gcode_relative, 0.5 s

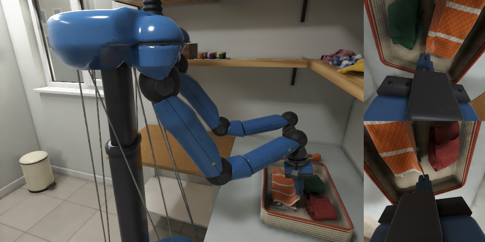R 585 -49 890, 19 -5 -98, 94 -27 20, 2. L 652 192 883, 19 -5 -98, -94 27 -20, 3. Base. Camera 181 -796 1460, -7 94 -35, 100 7 -2

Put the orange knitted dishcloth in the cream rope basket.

T1 G91 G1 X-13.2 Y3.1 Z-12.2 A0.6 B1.9 C0.0 S0.0
T2 G91 G1 X-11.9 Y3.2 Z-10.3 A0.7 B1.5 C0.0 S5.2
